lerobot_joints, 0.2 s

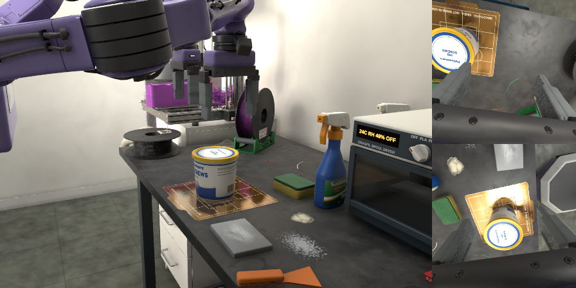R joints 98 47 95 92 53 124 93, 536 -221 235, 1 0 -100, -100 0 -1, 94. L joints 135 1 41 78 -8 -82 66, 535 23 234, 1 0 -100, 0 100 0, 94. Torso joints 689. Camera 179 -894 369, 42 87 -26, 90 -44 0
{"right_j1.pos": 97.9, "right_j2.pos": 47.1, "right_j3.pos": 94.6, "right_j4.pos": 92.4, "right_j5.pos": 52.6, "right_j6.pos": 124.0, "right_j7.pos": 92.6, "right_grip.pos": 100, "left_j1.pos": 135.1, "left_j2.pos": 1.1, "left_j3.pos": 41.3, "left_j4.pos": 77.5, "left_j5.pos": -7.5, "left_j6.pos": -81.6, "left_j7.pos": 66.4, "left_grip.pos": 100, "t1.pos": 688.6}

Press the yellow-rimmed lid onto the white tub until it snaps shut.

{"right_j1.pos": 98.4, "right_j2.pos": 47.3, "right_j3.pos": 94.4, "right_j4.pos": 92.5, "right_j5.pos": 52.7, "right_j6.pos": 124.6, "right_j7.pos": 92.2, "right_grip.pos": 100, "left_j1.pos": 135.0, "left_j2.pos": 1.9, "left_j3.pos": 42.0, "left_j4.pos": 77.8, "left_j5.pos": -8.0, "left_j6.pos": -82.6, "left_j7.pos": 67.2, "left_grip.pos": 100, "t1.pos": 687.5}
